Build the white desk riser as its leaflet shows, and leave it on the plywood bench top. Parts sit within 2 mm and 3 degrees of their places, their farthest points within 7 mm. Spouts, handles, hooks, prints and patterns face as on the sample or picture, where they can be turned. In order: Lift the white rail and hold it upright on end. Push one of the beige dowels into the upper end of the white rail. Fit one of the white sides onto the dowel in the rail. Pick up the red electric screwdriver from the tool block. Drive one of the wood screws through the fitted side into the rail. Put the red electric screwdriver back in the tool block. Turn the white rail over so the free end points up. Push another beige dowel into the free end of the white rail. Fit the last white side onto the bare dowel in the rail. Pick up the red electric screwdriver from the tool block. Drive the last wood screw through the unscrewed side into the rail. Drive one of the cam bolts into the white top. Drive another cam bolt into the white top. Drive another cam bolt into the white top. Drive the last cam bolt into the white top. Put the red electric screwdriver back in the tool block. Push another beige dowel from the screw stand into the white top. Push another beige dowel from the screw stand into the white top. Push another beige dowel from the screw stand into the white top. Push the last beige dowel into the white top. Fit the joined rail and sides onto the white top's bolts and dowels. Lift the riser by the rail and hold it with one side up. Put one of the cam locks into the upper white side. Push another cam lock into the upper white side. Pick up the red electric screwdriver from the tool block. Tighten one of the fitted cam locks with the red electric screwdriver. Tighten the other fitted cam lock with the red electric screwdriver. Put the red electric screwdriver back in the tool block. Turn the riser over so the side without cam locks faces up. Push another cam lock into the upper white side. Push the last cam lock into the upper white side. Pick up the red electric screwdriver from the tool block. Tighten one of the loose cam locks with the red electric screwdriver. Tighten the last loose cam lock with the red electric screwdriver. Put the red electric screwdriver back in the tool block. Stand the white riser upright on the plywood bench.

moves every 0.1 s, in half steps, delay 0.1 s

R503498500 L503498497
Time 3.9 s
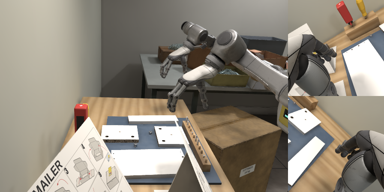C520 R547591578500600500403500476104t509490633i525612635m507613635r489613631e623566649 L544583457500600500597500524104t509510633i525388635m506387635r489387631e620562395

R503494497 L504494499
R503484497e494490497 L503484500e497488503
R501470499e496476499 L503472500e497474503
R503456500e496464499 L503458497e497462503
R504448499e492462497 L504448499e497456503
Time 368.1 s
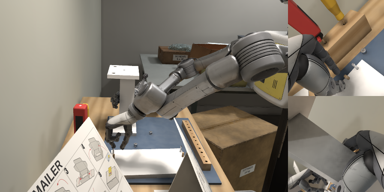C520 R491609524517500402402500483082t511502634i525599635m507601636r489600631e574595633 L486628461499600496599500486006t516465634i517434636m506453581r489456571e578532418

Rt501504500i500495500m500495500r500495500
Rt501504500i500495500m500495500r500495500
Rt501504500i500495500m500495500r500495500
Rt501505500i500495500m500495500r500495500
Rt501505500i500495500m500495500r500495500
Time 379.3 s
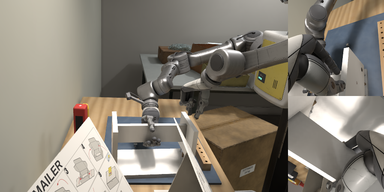C520 R515612453514487402501599487022t515527631i525571633m506559633r489567629e552577583 L551593463500600500560500420006t516465634i517434636m506453581r489456571e625507388

R504494501t493540485
Rt493540485i499487498
R503496503t493540485 L504500501
R503498503t493540484 L503504503
R503500503t493540485m500493498 L504508504
R503502503t493540485i498485496 L504512504
R503506503t493540485 L504516501
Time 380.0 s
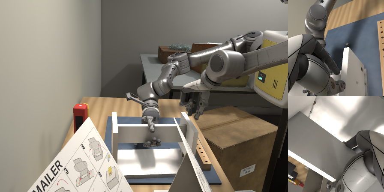C520 R515613453514487402501599487023t515527631i525572633m507559633r489567629e552577583 L551594463500600500560500420006t516465634i517434636m506453581r489456571e625508388

R504506501t493540484m499492497 L503518503499500499500
R503506500t493540485 L503514503
R503508503t493540485 L503510503
R503508503t493540485m500491497 L503506503
R503506503t493540485i499487498
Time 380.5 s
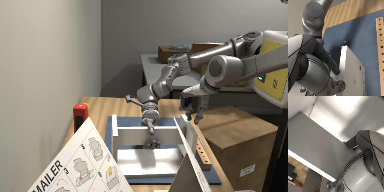C520 R515616453514487402501599487022t515527631i524571632m506559633r489566629e553579582 L551598463501600499560499420006t516465634i517434636m506453581r489456571e623509388

Rt493540485
Rt493540484m499492497
Rt493540484i499485496 L503498503
Rt493540484
Rt493540485i499486497
Rt493540485i499488498 L503500503
Rt493541485 L503504503
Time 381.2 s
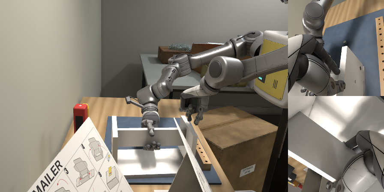C520 R515616453514488402502599488023t515526631i525571633m507559633r489566629e553579582 L551598463500600500560499420006t516465634i517434636m506453581r489456571e623510388

R503500503t493541484 L503512503
R503502503t493541484i498486497 L503516503
R503508503t493541485 L503518503
R503512503t493540485 L501516501
R503516503t493541484 L501514501
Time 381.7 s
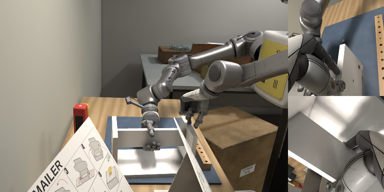C520 R515617452514488402501599488023t515526631i525571633m507558633r489566629e553580581 L552603463500600499560499420006t516465634i517434635m506453581r489456571e622512387

R503518503t493542484 L500512503
R503522503t493542484i499488497 L501516501
R501524504t493542484 L501518501
R501526504t505543484i498484495m499492496r499499501 L503520500
R501528504t505544484m499492496 L503522500i500497501
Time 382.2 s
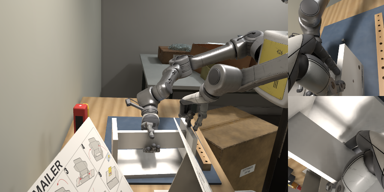C520 R515619452514489402501599489022t515524631i524568632m507556632r489564628e554581580 L551604463499600500560500420005t516465634i517436635m506453580r489456571e621514387

R501532504499498499500t505544484i498486496 L503526500
R503534506t505545484r500497500 L503528500i499496501
R503536506499500499500t505546484i499489497 L503530497i499495502
R503536506t505546483r500497499 L503534497i499493502
R503534506t505547483r500496499 L503536497
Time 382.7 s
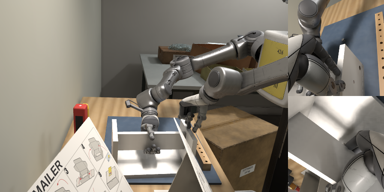C520 R515621452515490402500599489021t514521632i523564631m506553630r488564630e554582578 L551606464498600501560501420003t516465634i517438634m506453580r489456571e620516387

Rt505547483 L504538496i499491503e486514503
Rt505548483 Li499491503e489510503
Rt506548483m500497499r500499500 Lt500495499i499497501m500500498r500500499
Rt506548483 Lt501493498i500500501m500500496r500500497
R501532504t506548483 Lt501493498i500500501
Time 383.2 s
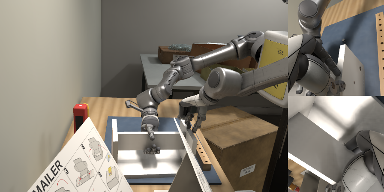C520 R515621452515490402500599490021t514520632i523564631m506552630r488562630e554583578 L551607464498600501560502420004t516466634i518439633m506452579r489456570e619516387

Rt506548483 Lt501493498m500500497r500500497
Rt506549482 Lt501493498m500500497r500500497
Rt506549482 L507532493t501494498i500499501
Rt506549483 L507528493t500497499i499496502m500501501r500500501
Rt506548483 L506518494t500502500i499492503m500501504r500500505
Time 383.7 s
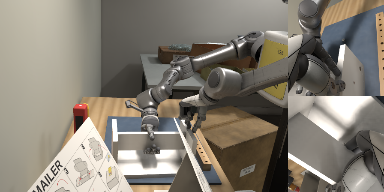C520 R515621452514490402500599490021t514520632i523563631m506552630r488563630e554583578 L551607464498600501560502420003t516465634i518439633m506452575r489456566e619516387

Rt506549483 L506506494t499504501i498492503m500501504r500500505
Rt506549483r500499500 L504488496i498491503m500500502
Rt506549483 L503470497i499491502m500500502
Rt506549483 L489456500t500498500i500498501
Rt506549483r501500500 L469458497t501493499i501506499m500500499
